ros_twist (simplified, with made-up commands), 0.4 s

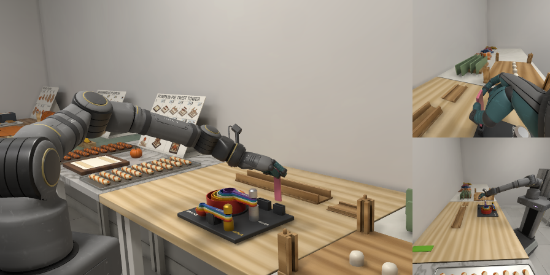R 624 -293 119, 64 -38 -66, -48 -88 5, 10, tips 15 23 91, 15 53 92, 5 37 53. Base. Camera -445 -569 444, 90 40 -19, 40 -92 -6

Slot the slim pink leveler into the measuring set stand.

twist: {linear: {x: -0.005, y: -0.009, z: -0.005}, angular: {x: 0.09, y: -0.06, z: -0.01}}
gripper: {position: 0.000}
thumb: {thumb_x: 0.000, thumb_y: 0.000, thumb_z: 0.000}
index: {index_x: 0.000, index_y: 0.000, index_z: 0.000}
middle: {middle_x: 0.000, middle_y: 0.000, middle_z: 0.000}
cmd_vel: {linear: {x: 0.000, y: 0.000}, angular: {z: 0.000}}
